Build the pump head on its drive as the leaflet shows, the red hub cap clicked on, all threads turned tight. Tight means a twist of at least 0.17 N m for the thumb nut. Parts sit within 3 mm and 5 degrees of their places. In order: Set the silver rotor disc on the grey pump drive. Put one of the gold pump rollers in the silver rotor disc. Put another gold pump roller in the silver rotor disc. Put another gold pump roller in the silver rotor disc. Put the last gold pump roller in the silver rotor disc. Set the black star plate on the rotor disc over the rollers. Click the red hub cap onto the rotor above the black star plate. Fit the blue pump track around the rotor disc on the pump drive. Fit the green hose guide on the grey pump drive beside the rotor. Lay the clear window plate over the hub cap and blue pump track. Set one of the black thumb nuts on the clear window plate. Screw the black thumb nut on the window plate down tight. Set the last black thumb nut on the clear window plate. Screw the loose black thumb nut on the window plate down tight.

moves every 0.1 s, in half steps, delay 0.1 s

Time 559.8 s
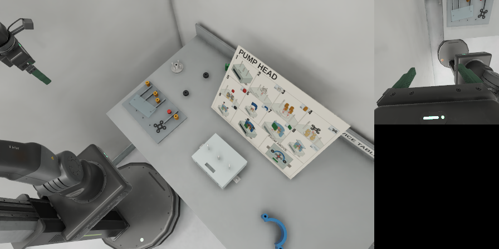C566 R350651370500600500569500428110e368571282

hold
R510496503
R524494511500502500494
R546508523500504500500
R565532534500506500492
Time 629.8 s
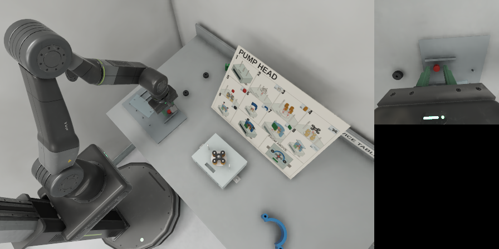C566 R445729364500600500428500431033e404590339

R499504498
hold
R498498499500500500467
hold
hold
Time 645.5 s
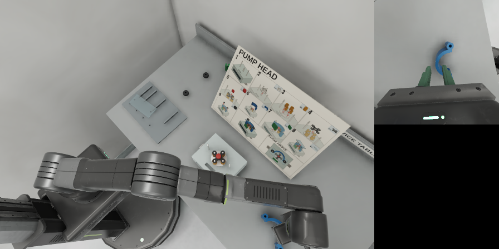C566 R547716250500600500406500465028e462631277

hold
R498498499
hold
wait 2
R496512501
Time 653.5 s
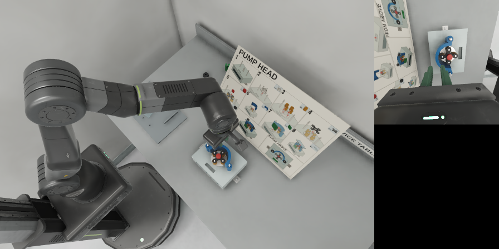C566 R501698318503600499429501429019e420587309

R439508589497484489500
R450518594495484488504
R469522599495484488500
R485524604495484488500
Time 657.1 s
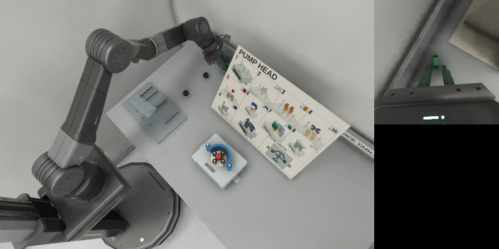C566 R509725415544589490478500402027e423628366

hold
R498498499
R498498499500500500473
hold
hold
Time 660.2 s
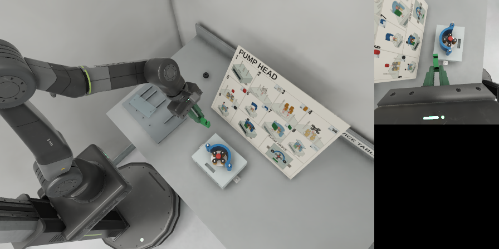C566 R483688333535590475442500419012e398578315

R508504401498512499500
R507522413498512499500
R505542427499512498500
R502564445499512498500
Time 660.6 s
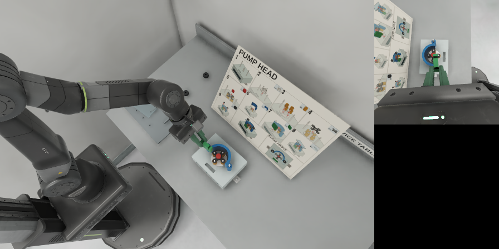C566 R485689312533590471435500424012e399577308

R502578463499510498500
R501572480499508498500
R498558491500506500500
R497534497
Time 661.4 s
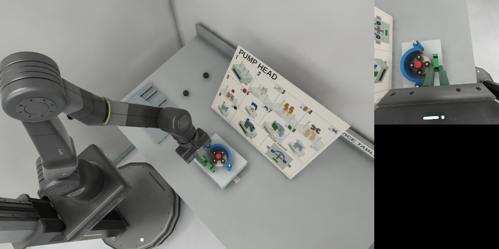C566 R485709302531589468428500430012e414584310

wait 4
R498498501
hold
R496500501
hold
hold
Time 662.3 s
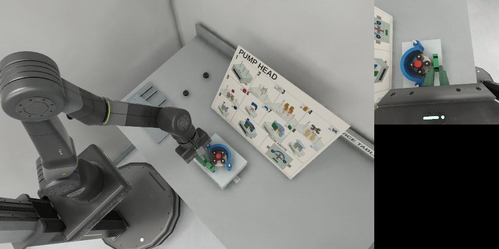C566 R485709303531589468428500430012e413584311

R500504500498502499500
R501510498
R501514498
R498514499
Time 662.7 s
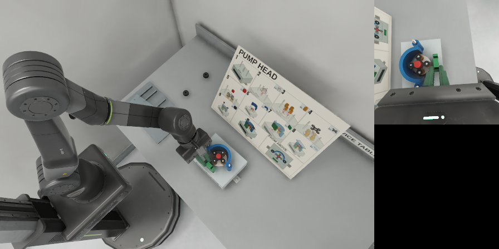C566 R486711303531589467428499431012e415585311

R498512499
R498508499
R498506499
R498504499
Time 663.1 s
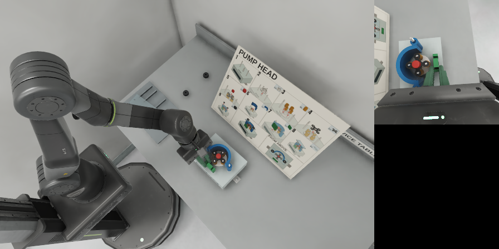C566 R486713303531589467428499431012e417586312

hold
hold
R498500499500500500510
R498500499500500500506
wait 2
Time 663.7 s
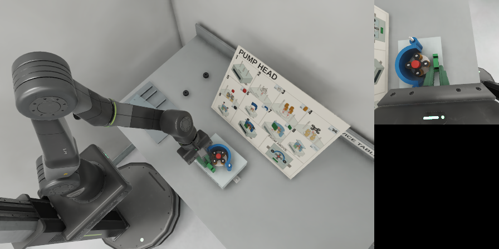C566 R486714303531589467428499431012e418586312

R498498499
hold
hold
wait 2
R498474501
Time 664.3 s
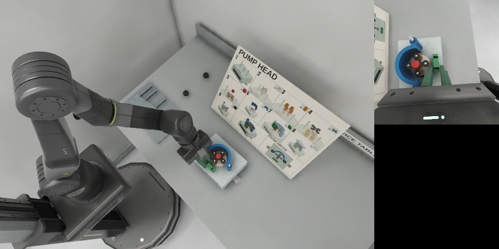C566 R486714303531589467428499431018e418586312

R493452504
R479456517502500501500
R464476534505498503508
R444496553506498508500
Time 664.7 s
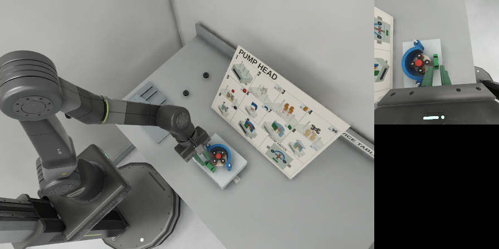C566 R484707304531589467428500431018e411583311

R430508568508498510515
R421514576510496511500
R421516578511496511523
R419516578511496513500
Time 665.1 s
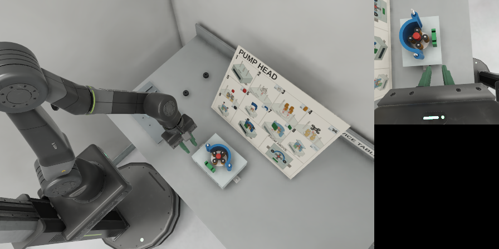C566 R470708318525593473429499429033e403580315

R419516578511496513508
R421516578511496511500
R421516578513496512507
R421516578513496514500
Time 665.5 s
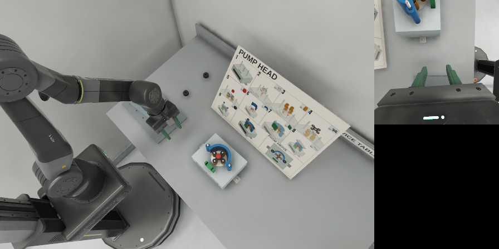C566 R453712335518596481432498427049e396580321

R419516578511496513508
R419516578511496511500
R421514576513496512507
R426514573511496511500
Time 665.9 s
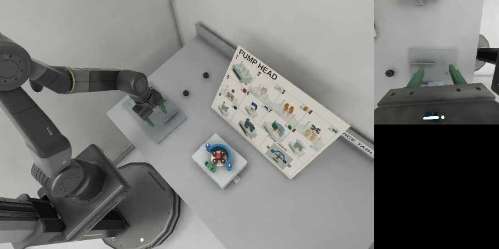C566 R436715352510599489434499425064e390580327

R432514569511498511500
R441514557510498509500
R455514546508498508500
R469518531505498505500
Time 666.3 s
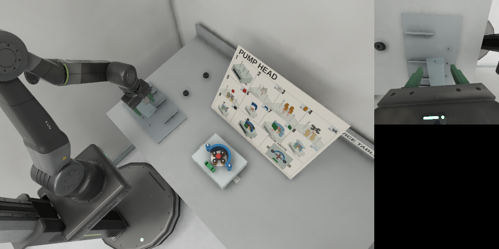C566 R422718365504600496436500423071e385581333

R483522518503498503500
R490518508
R498510501
hold
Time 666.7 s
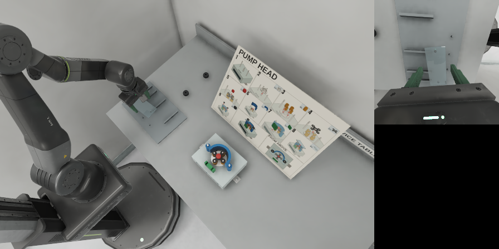C566 R416722371501600499437500422071e385583338

hold
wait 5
R501500496
hold
hold
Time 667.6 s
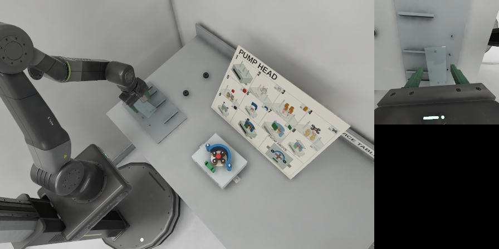C566 R416723371500600500437500422071e385584338

hold
R499512498
R499524498
R501528498
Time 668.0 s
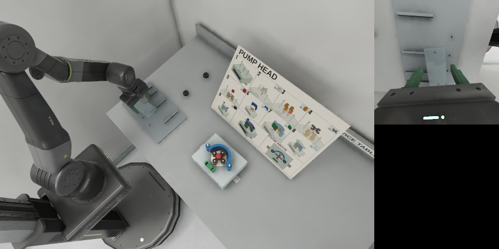C566 R416724371500600500437500422071e386584339

R501524498
R501512498
hold
hold
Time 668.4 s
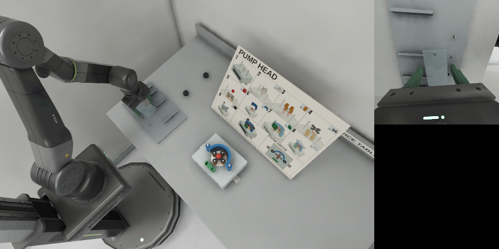C566 R416729371500600499437500422071e387587343

R499500498502500501476
hold
R500498500500500500500
R500498500
hold
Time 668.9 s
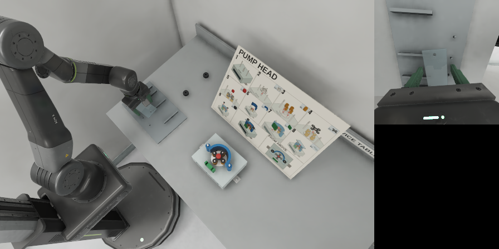C566 R416729371500600500437500422071e387587343

hold
hold
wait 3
R503474495
R511450489
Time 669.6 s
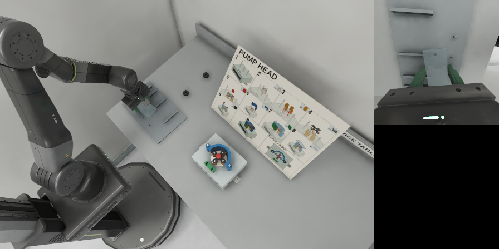C566 R416729371500600500437500422055e387587343

R530440473500502500500
R551444458
R566454445500504500500
R575464437
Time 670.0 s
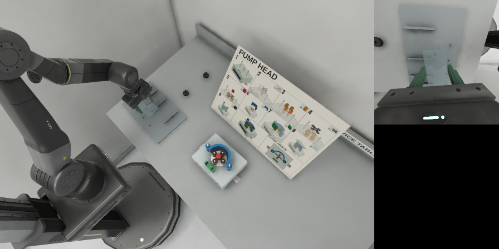C566 R421719367500600500436500423055e387581331

R580470434500504500500
R580472434
R580472434498502499500
R580472434499502498500
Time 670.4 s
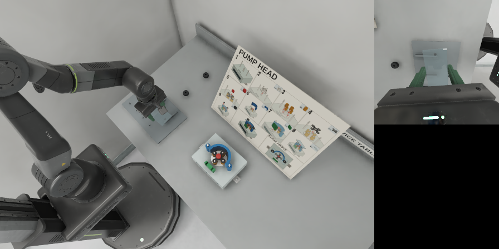C566 R440711352499600501434500425055e393579321

R582472435499504498500
R580472434
R580472434498504499500
R580472434
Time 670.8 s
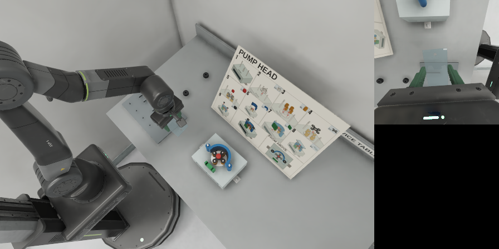C566 R455705340500600500433500426055e399578314

R580472434500504500500
R577472436
R577472436499502498500
R577472436499504498500
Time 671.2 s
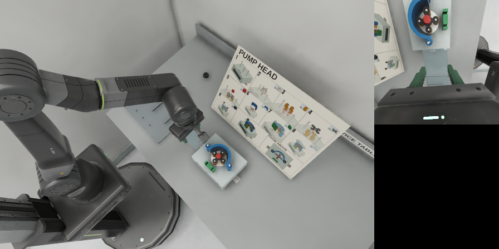C566 R475698324499600501431500428055e406580309

R574474441
R566480445500502500500
R553494456500502500500
R540508465
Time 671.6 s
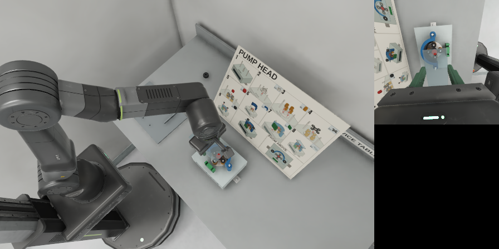C566 R492693311500600500429500429055e415583305

R525522478498502499500
R511532489
R503524497
R498512499
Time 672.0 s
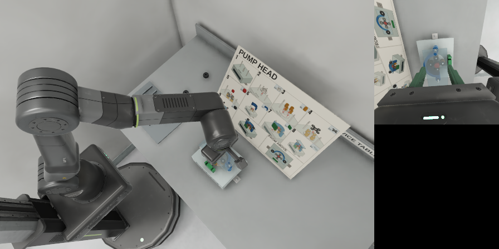C566 R498698306499600500428499430055e422587304

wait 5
R498498499
hold
R496498501
hold
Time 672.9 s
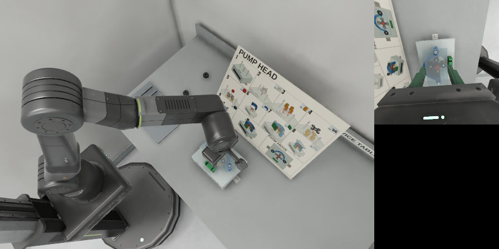C566 R499700306500600500428499430055e423588304

hold
hold
R496504499
R496510499
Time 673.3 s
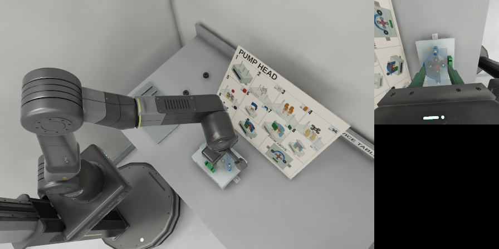C566 R498700306500600500428499430055e423588304

R498514499
R498514499
R498516499
R498518499
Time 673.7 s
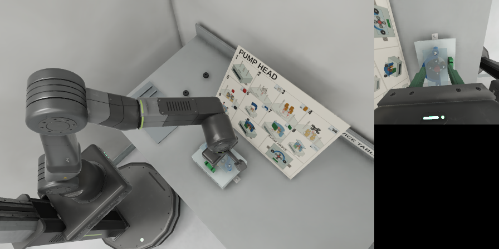C566 R498703306500600500428499430055e424589304

R498514499
R496508501501502498500
hold
R496498499500500500500
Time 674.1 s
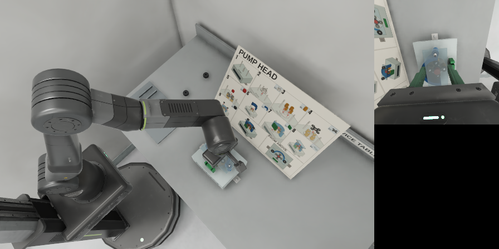C566 R499706306500600500428500431055e426590304

hold
hold
R498498501500500500510
R498498501500500500509
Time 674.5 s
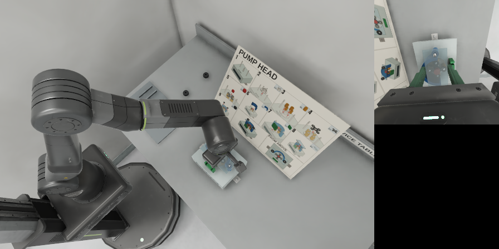C566 R498706306500600500428500431055e426590304

hold
hold
hold
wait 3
R495472503500498500500
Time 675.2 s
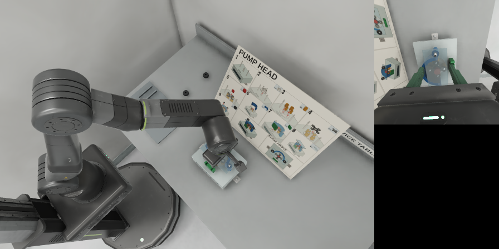C566 R499706306500600500428500431064e426590304

R491448510500494500500
R483450533501484498500
R472468559500474500496
R465488577500466500500
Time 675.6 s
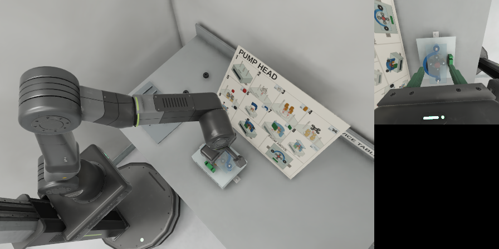C566 R497700307500600500430500428064e421587305

R461504585500464500493
R458514588500462500500
R458516588500462500497
R458516588502462501500
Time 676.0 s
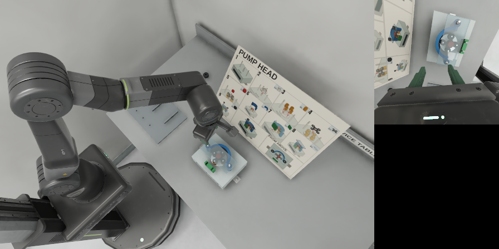C566 R489699327500600499454500411057e416585312

R460514589502462501500
R460514587500464500500
R458516586500464500495
R458516586502462501500
